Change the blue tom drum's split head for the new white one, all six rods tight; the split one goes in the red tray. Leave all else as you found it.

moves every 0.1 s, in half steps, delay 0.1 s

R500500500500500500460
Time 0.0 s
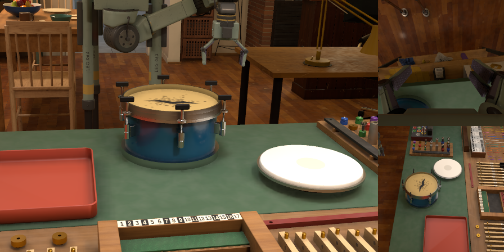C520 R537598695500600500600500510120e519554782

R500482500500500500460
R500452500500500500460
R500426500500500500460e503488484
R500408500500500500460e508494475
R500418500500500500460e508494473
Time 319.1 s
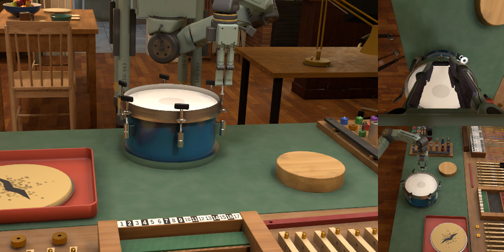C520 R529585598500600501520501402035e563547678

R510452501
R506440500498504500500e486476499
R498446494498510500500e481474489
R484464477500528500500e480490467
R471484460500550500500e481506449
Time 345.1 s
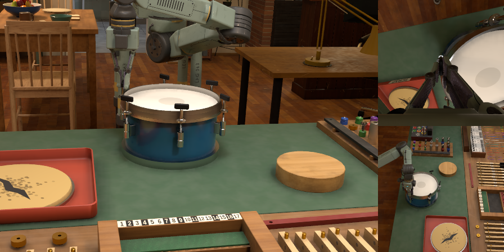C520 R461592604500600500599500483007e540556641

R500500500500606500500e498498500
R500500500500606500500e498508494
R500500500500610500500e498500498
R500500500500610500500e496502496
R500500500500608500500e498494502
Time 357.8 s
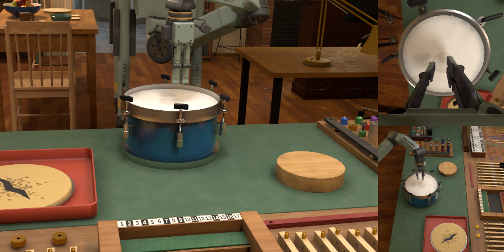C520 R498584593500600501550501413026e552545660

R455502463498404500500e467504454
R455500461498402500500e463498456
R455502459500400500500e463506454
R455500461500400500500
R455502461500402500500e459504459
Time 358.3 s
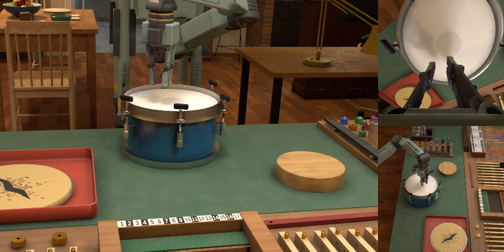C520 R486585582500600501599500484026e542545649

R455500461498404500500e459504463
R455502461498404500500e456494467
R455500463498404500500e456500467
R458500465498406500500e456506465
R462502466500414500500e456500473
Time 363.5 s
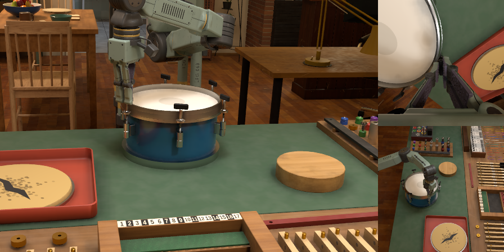C520 R468592568500600500436500423007e527559631

R502500500500614500500
R502500500500614500500e502510498
R502500500500606500500
R502500500500574500500
R504500498500534500500
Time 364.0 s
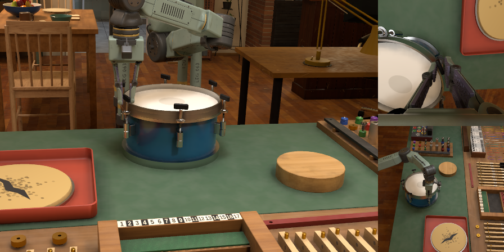C520 R468592568500600500400500495018e527560631

hold
hold
R504500496500508500514
hold
hold
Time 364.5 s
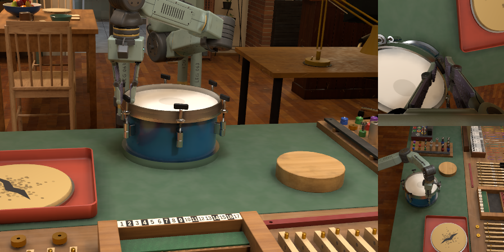C520 R468592568500600500400500500023e527560630

hold
hold
hold
R500496500
R500478500
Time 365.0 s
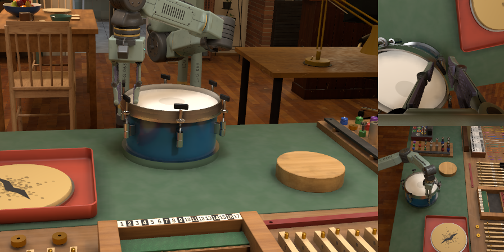C520 R469592568500600500400500502032e527560630

R500460502500496500494e490474505
R503460512500478500500e499470510
R507472522500458500500e511480513
R514486533500436500500e525482520
R517496541500420500500e536484528
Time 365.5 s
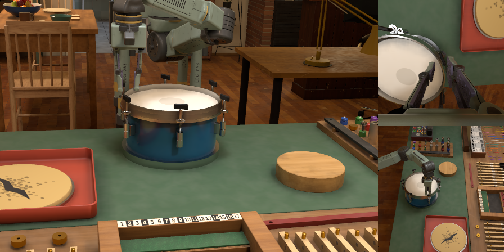C520 R470584572500600500404500473026e528555634

R517500547500410500500e540484531
R515500549500406500500e538482534
R517500549502406500500e537476538
R517500547502406502500e535476540
R517500547500404502500e533472544
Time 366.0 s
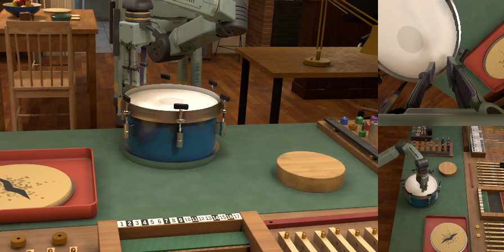C520 R475584585500600500456500410026e539549643

R517500547500406500500e529468546
R517500549502404500500e531486538
R517500549502404500500e530496534
R517502549502404500500e532506530
R517500549502406500500e528498534
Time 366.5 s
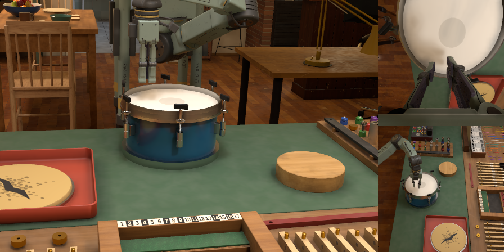C520 R479585598500600500540499408026e547545653

R517500547500406500500e526494536
R517500547500406500500e526496536
R517502549500404502500e528508530
R517502547502406502500e526502534
R517502549502404500500e524502534
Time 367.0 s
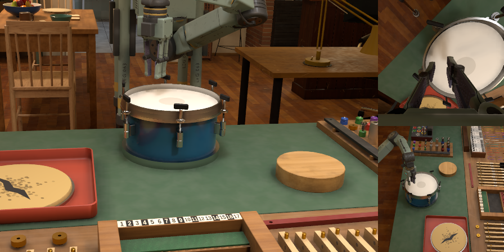C520 R484585610500600500596500471026e554545663

R517498549502406500500e521492543
R517500549500404500500e523500541
R517500547500406500500e521498541
R515502543502414500500e520508531
R514500537502424500500e514498535
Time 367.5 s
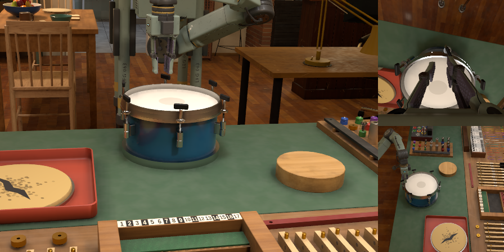C520 R488585623500600500586500551026e560545673

R512500529500440500500e508490536
R507500522500458500500e508494524
R503500512502476502500e505504508
Re502504500
hold
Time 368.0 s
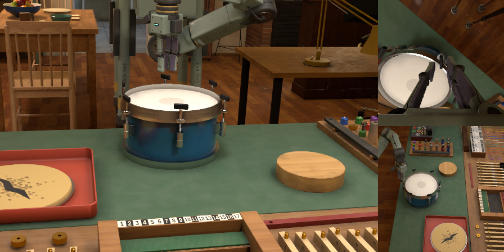C520 R490585628500600500564500577026e562545679

hold
hold
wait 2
R500516502500502498497
R500532502498504498500
R500536500
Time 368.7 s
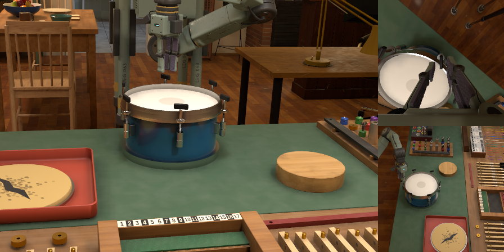C520 R490587628501600500565499576023e562546678

R500528500
R500518500
hold
hold
R500498500500500502477
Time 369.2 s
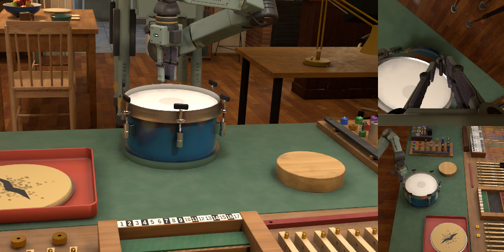C520 R490592628501600500566500575023e563548678

hold
hold
hold
hold
hold
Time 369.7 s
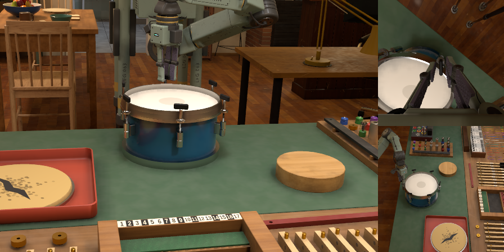C520 R490592628500600500566501575022e563548678

hold
hold
hold
hold
hold
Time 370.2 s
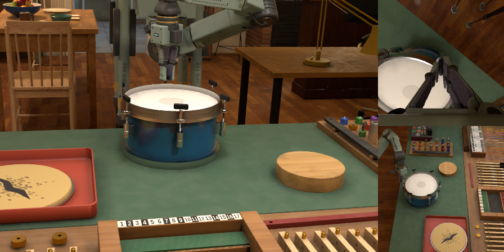C520 R490592628500600500566500575007e563548678

hold
R500500500500506500500
R500500500500542498500
R500500500500582498500
R500500500500602500500e506552464
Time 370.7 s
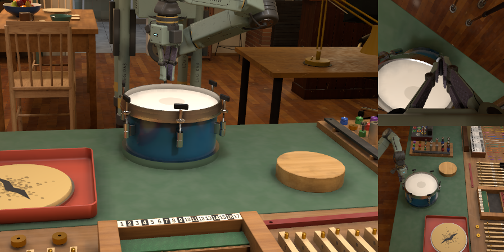C520 R490592628500600500579500561007e564553674

R500500500500608500500e501526480
R500500500500606500500e500500500
R500500500500608500500e498492504
R500500500500606500500e498496502
R500500500500604500500e500500500
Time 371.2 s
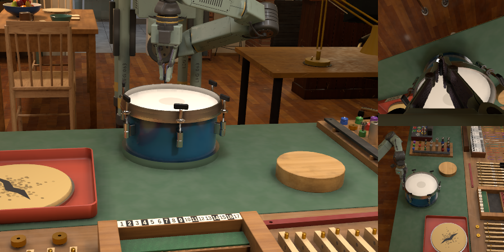C520 R490592628500600500595500470007e565556673

R500500500500606498500e500500498
R500500500500608498500e500502496
R500500500500608500500e500502498
R500500500500608500500e498494504
R500500500500606500500e500502498
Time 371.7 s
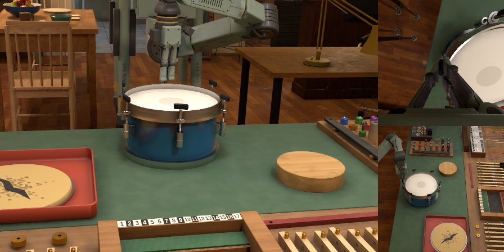C520 R490592628500600500530500405007e565556672

R500500500500608500500e500508494
R500500500500608500500e500500500
R500500500500610500500e498492504
R500500500500608500500e498496500
R500500500500610500500e500502498
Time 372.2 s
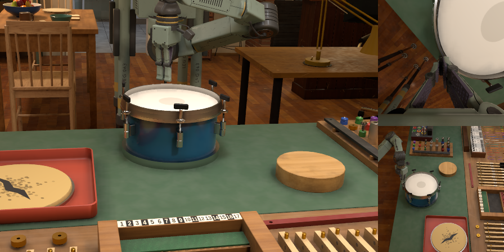C520 R490592628500600500440500420007e565555673

R500500500500612500500e500506496
R500500500500612500500e500508494
R500500500498612500500e500506496
R500500500500606500500e500494504
R500500500500572500500e500492506
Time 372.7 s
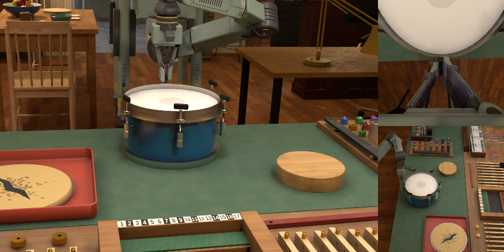C520 R490592628500600500400500500011e564555673

R500500500500536500500
hold
hold
R500500498500508500514
hold
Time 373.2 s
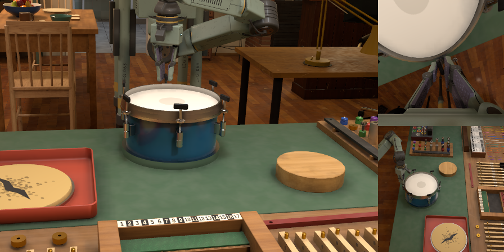C520 R490592628500600500402500521015e564554674

hold
hold
hold
hold
R500496500
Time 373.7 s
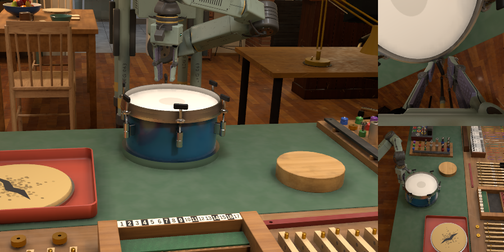C520 R490592628500600500403500524029e564555673

R500478500
R500460498500494500497
R501460488500476500500e489464509
R505474478500454500500e485456513
R508486463500432500500e483452515
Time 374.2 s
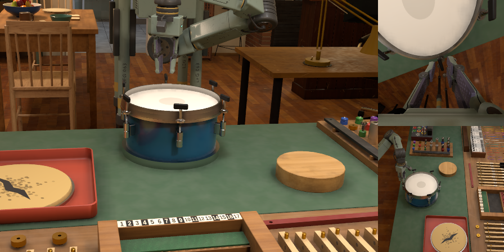C520 R490585625500600500400500508026e562548674

R509496455500414500500e484470501
R509500451500406500500e487490485
R509502449498402500500e488502475
R509500449498404500500e490506473
R509500451500404500500e488500477
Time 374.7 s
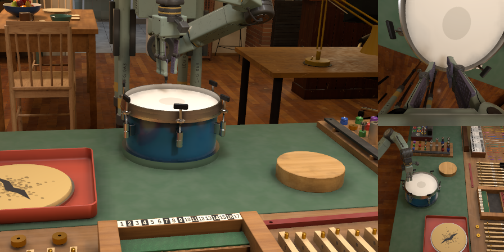C520 R493584613500600500428500431026e558545671

R509500451500404500500e488506471
R509502449498402500500e486498477
R509502451498404500500e486504475
R509500451500402498500e482496477
R509502451500404500500e484506471
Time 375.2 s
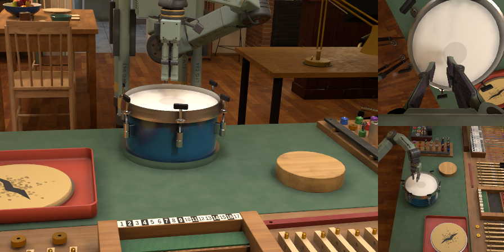C520 R495584600500600501508501400026e554545664

R509500449498404500500e484500475
R511500449498402500500e484504473
R509500451498404498500e482502473
R509502451500402500500e478494477
R509500451500404500500e478498475
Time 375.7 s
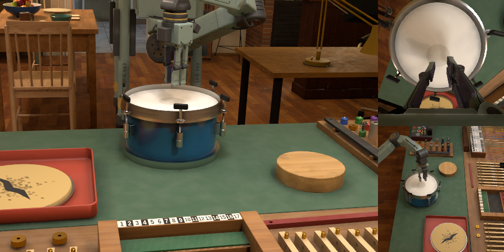C520 R497585586500600500582500443026e550545657

R509498451498404500500e478504471
R509502449498404500500e476498476
R509502449498402500500e472492476
R509500449500402500500e474506470
R509500451500404500500
